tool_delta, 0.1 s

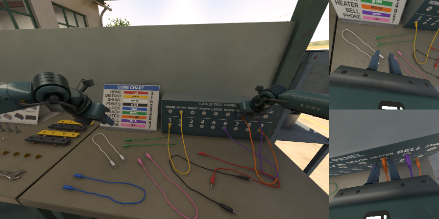R 410 292 533, 8 76 64, 99 -1 -12, 26. L -226 239 387, 18 79 58, 96 -1 -29, 26. Base. Camera 466, 0 43 90, 100 0 0

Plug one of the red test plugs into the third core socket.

R499500498500500500500 L500500500 B500500500
